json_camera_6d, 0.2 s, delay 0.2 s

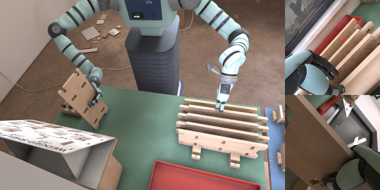R -263 43 936, -45 76 -47, 85 19 -50, 6, tips 13 26 105, 24 44 105, 4 46 105. L 324 43 805, 15 57 81, 27 -81 52, 20, tips 13 -23 105, 18 -55 105, 4 -55 105. Base. Camera 1692, -15 -57 -81
{"right": {"position": [-0.263, 0.043, 0.936], "rotation": [0.290, 0.626, 0.724, 0.845, 0.187, -0.501], "gripper": 0.006, "thumb": [0.013, 0.026, 0.105], "index": [0.024, 0.044, 0.105], "middle": [0.004, 0.046, 0.105]}, "left": {"position": [0.324, 0.043, 0.805], "rotation": [-0.952, -0.140, 0.273, 0.269, -0.811, 0.520], "gripper": 0.020, "thumb": [0.013, -0.023, 0.105], "index": [0.018, -0.055, 0.105], "middle": [0.004, -0.055, 0.105]}, "base": [0.000, 0.000, 0.000]}

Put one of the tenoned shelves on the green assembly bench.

{"right": {"position": [-0.263, 0.045, 0.940], "rotation": [0.290, 0.621, 0.729, 0.845, 0.191, -0.499], "gripper": 0.000, "thumb": [0.017, 0.052, 0.093], "index": [0.017, 0.031, 0.099], "middle": [0.004, 0.039, 0.102]}, "left": {"position": [0.337, 0.074, 0.840], "rotation": [-0.951, -0.136, 0.277, 0.268, -0.809, 0.523], "gripper": 0.019, "thumb": [0.013, -0.023, 0.105], "index": [0.018, -0.055, 0.106], "middle": [0.004, -0.055, 0.105]}, "base": [0.000, 0.000, 0.000]}
